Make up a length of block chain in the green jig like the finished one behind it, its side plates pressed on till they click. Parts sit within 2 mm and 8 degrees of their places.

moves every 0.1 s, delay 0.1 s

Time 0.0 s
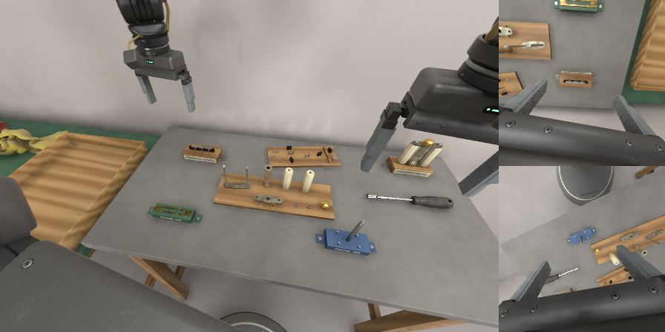C547 R556554293500600500406500534110e593467237 L450570369500600500406500534110e408495323 E520547

hold
R500498500 L500498500
R500494500e500494500 L500494500e500494500
R500488500e500488500 L500488500e500488500
R500482499e500482500 L500482499e500482500
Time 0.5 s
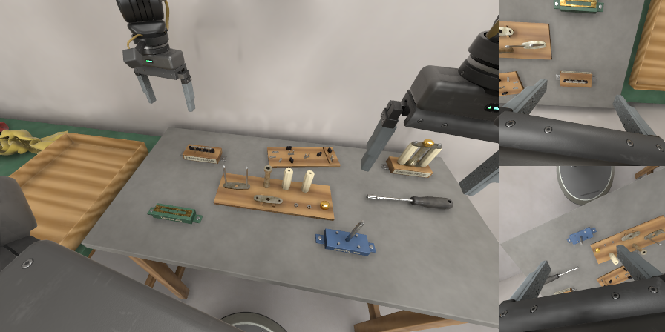C547 R556553293500600500406500534110e593467237 L450570369500600500406500534110e408495323 E520547

R500478499e500479499 L500478499e500479500
R500473500e499476498 L500472499e501475499
R500473500e499477498 L500473500e501475499
R500476500e500478499 L500476500e501477500
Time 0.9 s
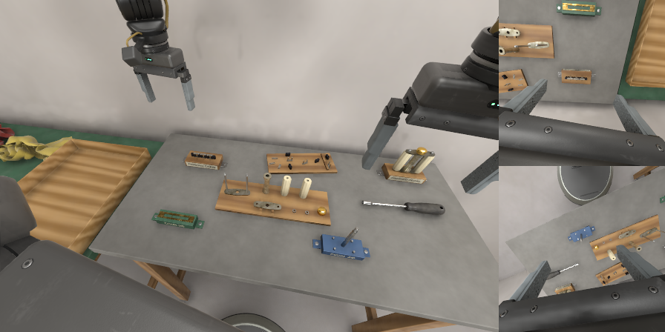C547 R556552293500600500406500534110e593468237 L450569369500600500406500534110e408495323 E520547

R500478500e500478500 L500478500e500478500
R501479500e500478500 L500478500e500478500
R501480500e501478501 L500479500e500479501
R500479499e501478501 L500479500e500479501
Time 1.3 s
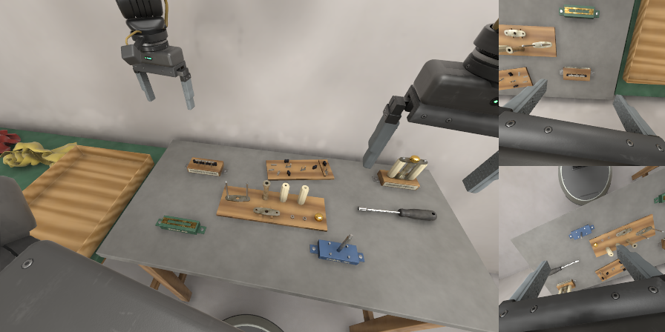C547 R557552293500600500406500534110e592467236 L450568369500600500406500534110e409495322 E520547

R500478499e500478500 L500478500e500478500
R500477500e500478499 L500478500e501478500
R500477500e500478500 L500477500e501478500
R500478500e500478500 L500478500e500478500
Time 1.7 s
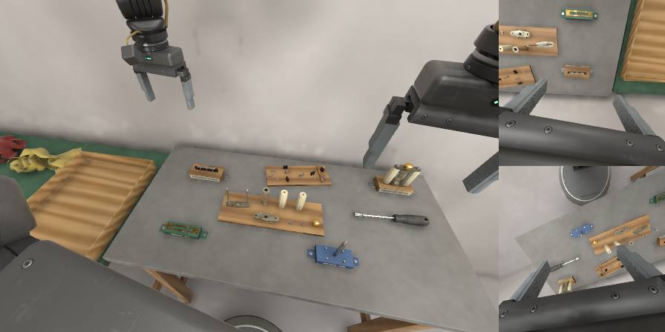C547 R557552293500600500406500534110e593467237 L450568369500600500406500534110e409495323 E520547

R500479500e500479501 L501479500e500479500
R500479500e500479500 L500479500e500479500
R500479500e500479500 L500479500e500479500
R500480500e500479500 L500480499e500479500
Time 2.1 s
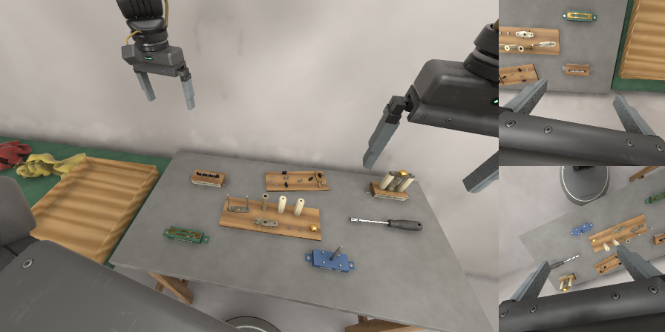C547 R556552293500600500406500534110e593467237 L450568369500600500406500534110e409495323 E520547

R500480500e500479501 L500480499e500479500
R500482500e501479502 L500481500e499480501
R500486500e502481503 L500486500e498483502
R500493500e501489502 L500493500
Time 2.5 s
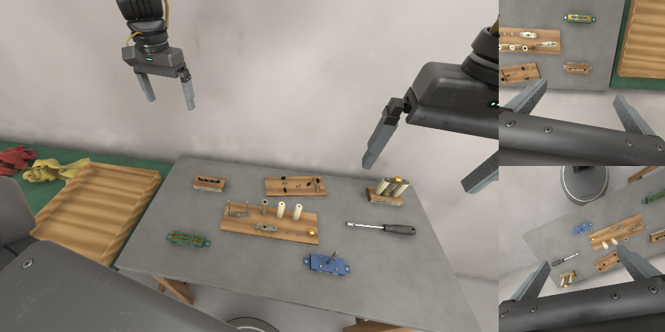C547 R556553294500600500406500534110e593468237 L450569369500600500406500534110e408495323 E520547

hold
hold
hold
R500499499
hold
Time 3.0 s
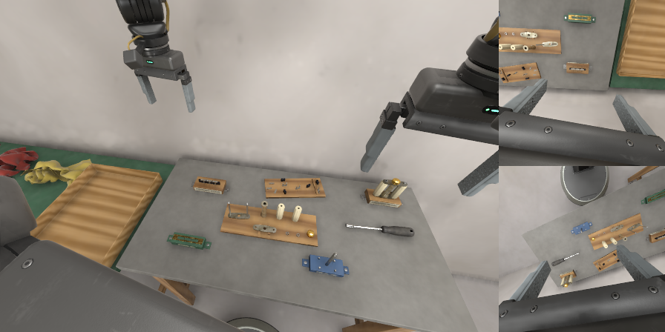C547 R556554294500600500406500534110e593467237 L450570369500600500406500534110e408495323 E520547

B500500501
B500500506
B500500516
B500500527
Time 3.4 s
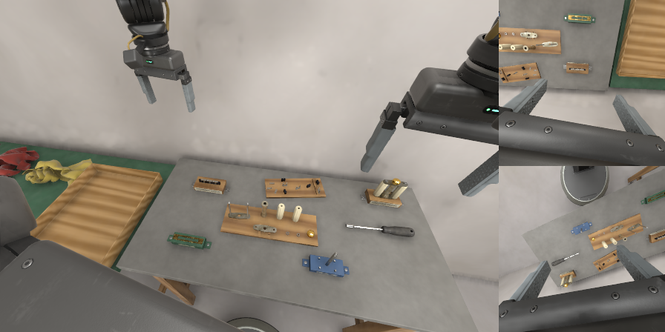C547 R556554293500600500406500534110e593467238 L450570369500600500406500534110e408495323 E520547

L498500500 B500500538
B500500547
R498499500 L497500499 B500500555
B500500562
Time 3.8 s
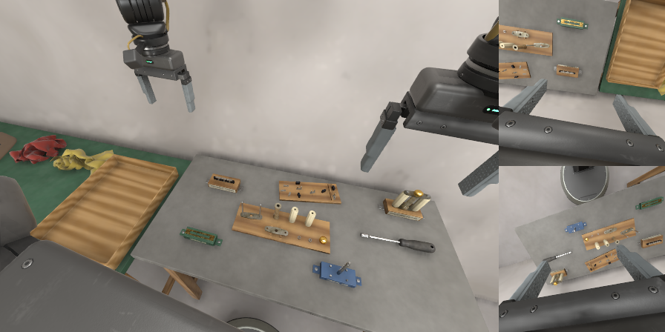C547 R556554293500600500406500534110e593467237 L450570369500600500406500534110e408495323 E520547

R499500500 B500500569
B500500574
B500500577
R499499500 B500500579
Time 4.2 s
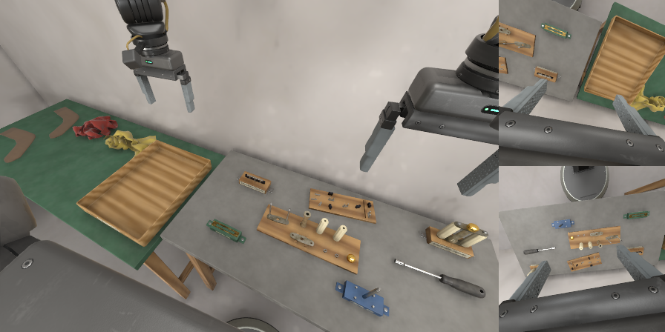C547 R556554294500600500406500534110e593467238 L450570369500600500406500534110e408495323 E520547

B500500580
B500500579
B500500576
L500499499 B500500573
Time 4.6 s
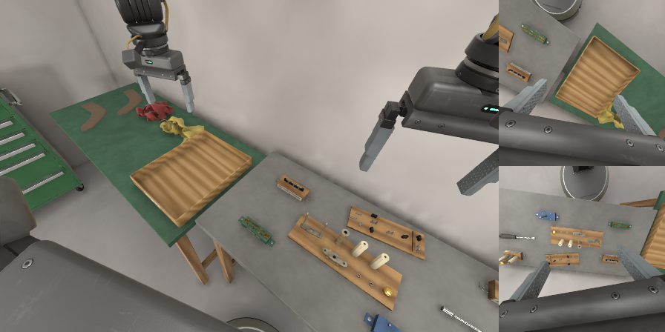C547 R556554294500600500406500534110e593467238 L450570369500600500406500534110e408495323 E520547

B500500567
B500500560
R501500499 B500500554
L502500500 B500500545
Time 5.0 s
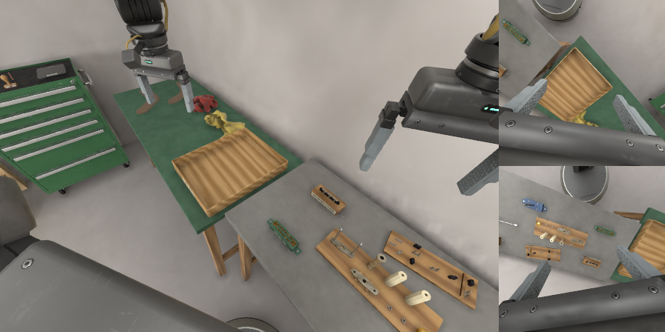C547 R556554294500600500406500534110e593467238 L450570369500600500406500534110e408495323 E520547

B500500535
R502500499 B500500524
B500500514
L503499500
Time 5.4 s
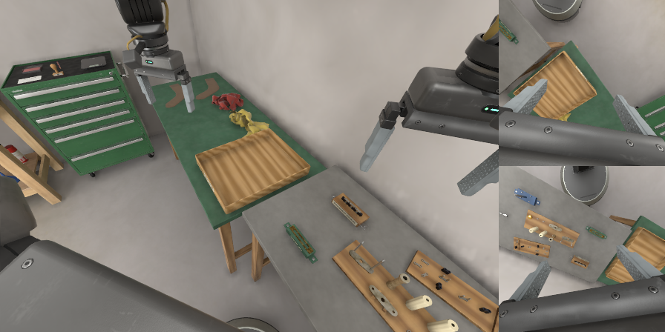C547 R556554293500600500406500534110e593467238 L450570369501600500406501534110e408495323 E520547

hold
hold
hold
hold
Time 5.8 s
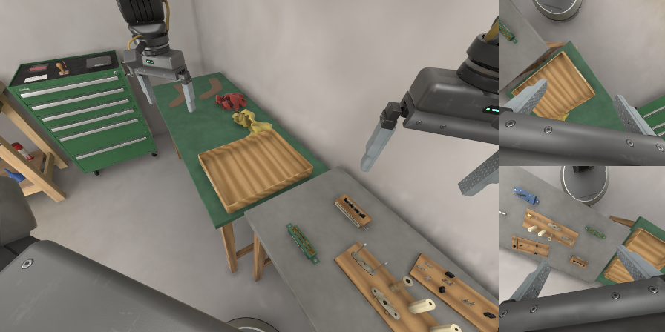C547 R556554293500600500406500534110e593467238 L450570369500600500406500534110e408495323 E520547

hold
E495501
E476504
E445508
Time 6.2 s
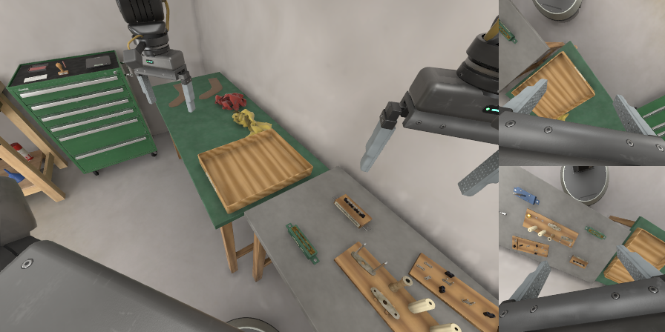C547 R556554294500600500406500534110e593467238 L450570369500600500406500534110e408495323 E520547

E411513
E383517
E367520
E366520
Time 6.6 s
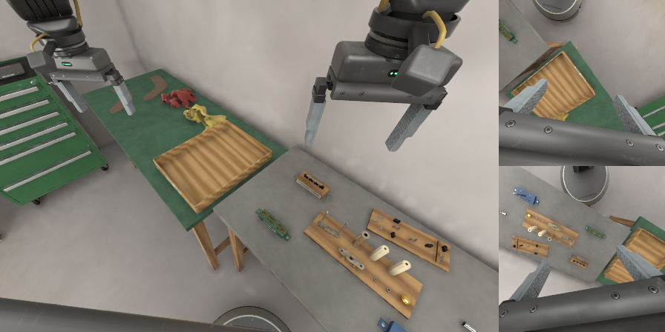C550 R533553308500600500400500503110e586466267 L409569347500600500400500503110e383494290 E502549

E379519
E405515
E441509
hold
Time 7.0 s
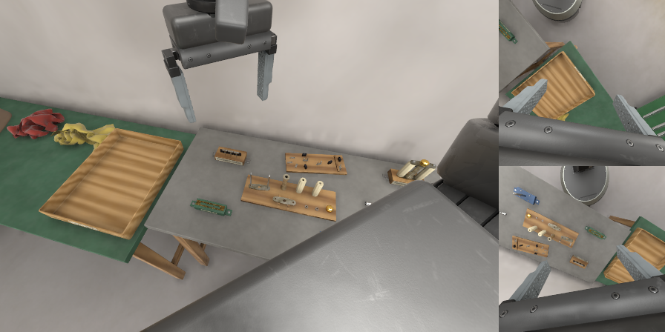C554 R489551315500600500413500451110e555464306 L362568284500600500413500452110e369492223 E471554

hold
hold
hold
hold
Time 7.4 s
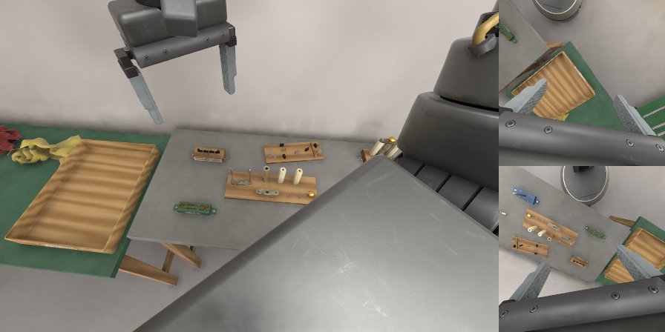C555 R480551314500600500418500443110e547464311 L358567270500600500418500443110e371492210 E465555

hold
R504506505500503500460e502505511
R509513511500506500460e504511522
R514520518500511500460e507517533
R517525524500515500460e509523540
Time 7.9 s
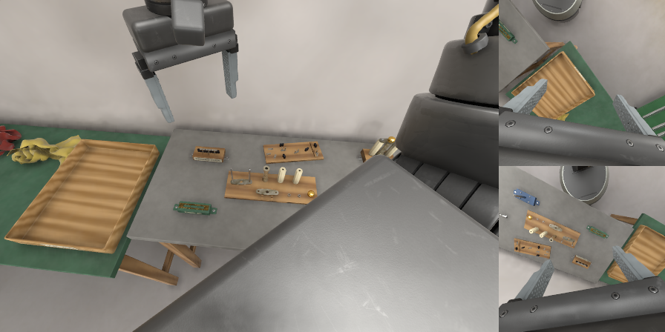C555 R483554316500600500415500448090e548466316 L358567271500600500418500443110e371492210 E465555

R521531528500518500460e511527542
R524535531500519500460
R524537532500520500460
R524538531500520500466e514528531
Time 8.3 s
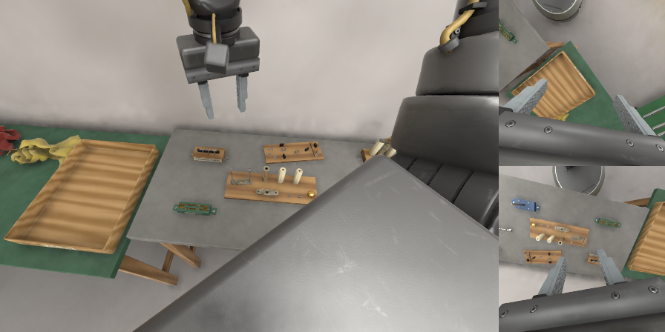C555 R491567328500600500404500471043e552476331 L358567270500600500418500443110e371492209 E465555

R523538529501520500500e514533533
R523539530501520500500e515534531
R523541530500520500500e516539531
R523541530500520500500e516539527
